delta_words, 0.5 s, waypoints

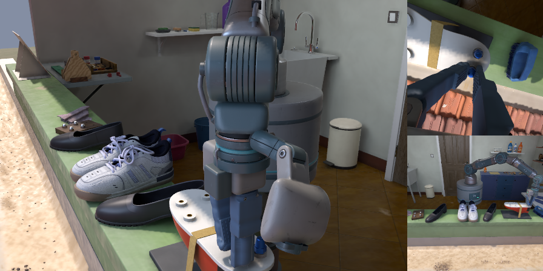R 45 327 460, 1 100 1, 49 1 -87, 13. Base. Camera 470, 0 33 95, 100 1 0

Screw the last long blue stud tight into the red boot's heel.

R left 9 down 1 away 1 cw 67 tipleft 1 close 4 B500500500
